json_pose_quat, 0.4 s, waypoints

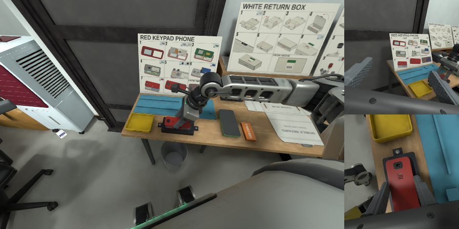R 386 -144 853, 19 40 -90, 90 -43 0, 48. L 428 281 1085, 59 -80 -7, -80 -58 -13, 110. Base. Camera 113 -25 1247, 61 -21 -77, -33 -95 0
{"right": {"position": [0.386, -0.144, 0.853], "rotation": [0.122, -0.824, -0.519, -0.190], "gripper": 0.048}, "left": {"position": [0.428, 0.281, 1.085], "rotation": [0.266, 0.630, -0.371, 0.628], "gripper": 0.110}, "base": [0.000, 0.000, 0.000]}

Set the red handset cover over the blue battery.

{"right": {"position": [0.387, -0.145, 0.847], "rotation": [0.115, -0.823, -0.524, -0.189], "gripper": 0.045}}
